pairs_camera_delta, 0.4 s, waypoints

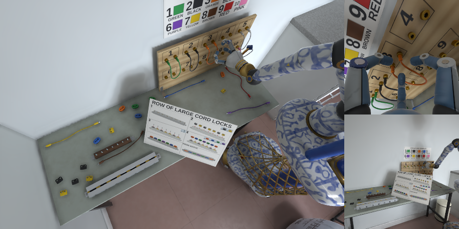R 260 -356 965, -49 -73 48, 4 54 84, 41, tips 0 -29 133, 25 14 133, -25 14 133. Base. Camera 1016, 4 -41 -91

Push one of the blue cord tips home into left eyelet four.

position x=+6 y=+3 z=-3 rotation rx=-0.1 ry=+0.5 rz=-0.2 grip=+1 thumb thumb_x=+0 thumb_y=-1 thumb_z=+0 index index_x=+0 index_y=+0 index_z=+0 middle middle_x=+0 middle_y=+0 middle_z=+0 | base forward=+0 left=+0 turn_left=+0.0
